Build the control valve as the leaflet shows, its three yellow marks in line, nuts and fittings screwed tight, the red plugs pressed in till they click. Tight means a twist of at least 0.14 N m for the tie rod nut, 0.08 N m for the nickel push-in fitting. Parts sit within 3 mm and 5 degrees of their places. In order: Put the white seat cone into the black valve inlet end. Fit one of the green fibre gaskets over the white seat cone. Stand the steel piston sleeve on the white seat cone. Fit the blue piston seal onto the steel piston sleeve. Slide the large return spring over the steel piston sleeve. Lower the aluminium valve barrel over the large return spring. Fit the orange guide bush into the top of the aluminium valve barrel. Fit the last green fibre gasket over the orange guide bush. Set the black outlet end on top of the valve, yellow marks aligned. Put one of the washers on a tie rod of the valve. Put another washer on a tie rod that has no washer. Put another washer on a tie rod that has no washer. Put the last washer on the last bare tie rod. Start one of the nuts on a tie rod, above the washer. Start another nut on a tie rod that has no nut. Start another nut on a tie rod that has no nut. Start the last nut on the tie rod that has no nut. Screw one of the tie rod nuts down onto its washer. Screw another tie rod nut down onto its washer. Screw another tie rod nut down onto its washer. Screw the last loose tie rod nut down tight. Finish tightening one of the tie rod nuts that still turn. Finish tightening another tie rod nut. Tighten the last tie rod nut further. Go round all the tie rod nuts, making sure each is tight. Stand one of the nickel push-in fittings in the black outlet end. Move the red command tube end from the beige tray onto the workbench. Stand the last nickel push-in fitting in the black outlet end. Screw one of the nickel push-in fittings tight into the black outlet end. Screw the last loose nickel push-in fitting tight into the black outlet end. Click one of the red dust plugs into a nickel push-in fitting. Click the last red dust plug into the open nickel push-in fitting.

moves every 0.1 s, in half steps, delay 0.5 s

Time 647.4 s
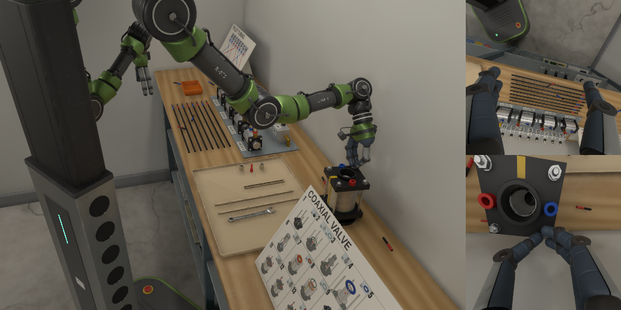C533 R602684514500600501469499595000t500491645i512506646m488510648e518624494 L409662619500600500456500590126t500575645i512426647m488426647e376647539

hold
Rm500499500
hold
R496500499500492500500
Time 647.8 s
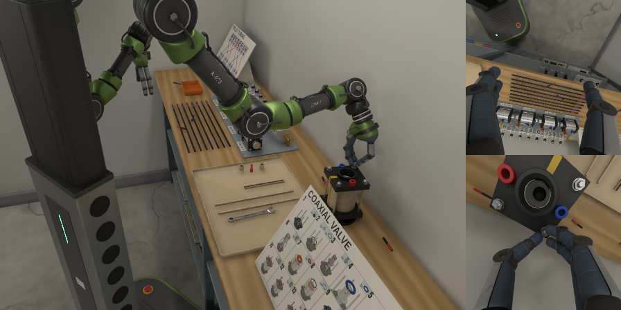C533 R603682514499600500423499564003t500491645i512511648m488511648e511630491 L409662619500600500456500590126t500575645i512426647m488426647e376647539

R496506499502450501500
R499512497502418501500
R499516497501460498500
R499512496501538498500
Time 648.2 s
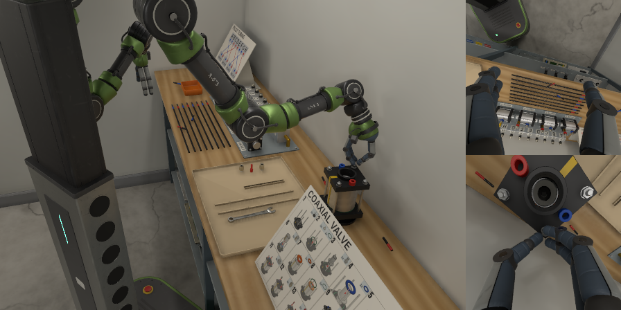C533 R603682515500600500416500554000t500491645i512508646m488509647e509632490 L409662619500600500456500590126t500575645i512426647m488426647e376647539

R498508493501610498500
R499504489500648500500
R497500490498662499500i500503502
R494494494496652499500i500505503
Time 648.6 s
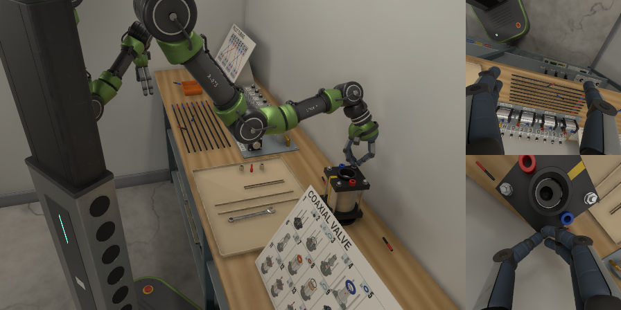C533 R603683515499600500407499538000t500491645i512508646m488508647e507633488 L409662619500600500456500590126t500575645i512426647m488426647e376647539

R492490497494572498500i500506504m500497499
R496484501496476499500t500501500i500506503m500495498
R503482499498396499500m500494497
R506482496501356498500i500496497m500499500
